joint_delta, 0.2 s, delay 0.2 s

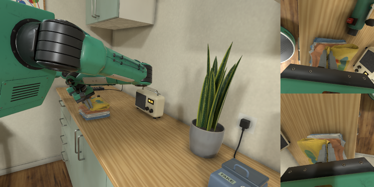R joints 76 18 -100 111 -133 94 -137, 524 -21 85, 43 -16 -89, -70 56 -44, 6. L joints 63 38 -78 105 62 -63 -60, 595 77 85, 27 -37 -89, 74 -51 44, 6. Torso joints 728. Camera -289 -594 436, 92 30 -25, 33 -94 8

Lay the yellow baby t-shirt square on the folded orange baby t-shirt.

R498502500501496499506520 L500498498500495498502520
